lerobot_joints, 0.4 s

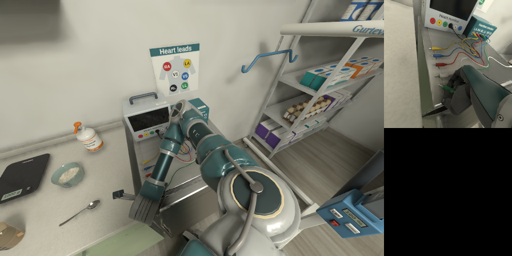R joints 78 35 -126 129 -145 101 -2, 380 -136 846, 23 11 -97, 42 -91 0, 0, tips 19 35 105, 19 55 107, 7 44 69, -10 40 62, -21 39 56. Torso joints 748. Base. Head -53 44. Camera 102 -69 1473, 43 -57 -70, -80 -60 0
{"j1.pos": 77.6, "j2.pos": 34.8, "j3.pos": -125.9, "j4.pos": 128.7, "j5.pos": -145.2, "j6.pos": 101.2, "j7.pos": -2.2, "grip.pos": 0, "thumb_x.pos": 18.9, "thumb_y.pos": 34.9, "thumb_z.pos": 105.4, "index_x.pos": 18.8, "index_y.pos": 55.0, "index_z.pos": 106.9, "middle_x.pos": 6.7, "middle_y.pos": 43.6, "middle_z.pos": 69.3, "ring_x.pos": -9.6, "ring_y.pos": 40.2, "ring_z.pos": 61.8, "little_x.pos": -20.6, "little_y.pos": 39.5, "little_z.pos": 55.6, "t1.pos": 748.1, "forward.pos": 0.0, "left.pos": 0.0, "turn_left.pos": 0.0, "pan.pos": -53.0, "tilt.pos": 44.2}

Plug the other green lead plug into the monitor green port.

{"j1.pos": 83.4, "j2.pos": 38.8, "j3.pos": -123.0, "j4.pos": 131.1, "j5.pos": -139.2, "j6.pos": 102.9, "j7.pos": -5.7, "grip.pos": 0, "thumb_x.pos": 18.9, "thumb_y.pos": 42.4, "thumb_z.pos": 102.0, "index_x.pos": 20.9, "index_y.pos": 45.9, "index_z.pos": 102.4, "middle_x.pos": 6.7, "middle_y.pos": 43.6, "middle_z.pos": 65.4, "ring_x.pos": -9.5, "ring_y.pos": 40.7, "ring_z.pos": 57.6, "little_x.pos": -20.6, "little_y.pos": 39.8, "little_z.pos": 52.9, "t1.pos": 748.1, "forward.pos": 0.1, "left.pos": -0.2, "turn_left.pos": 0.0, "pan.pos": -52.9, "tilt.pos": 44.2}
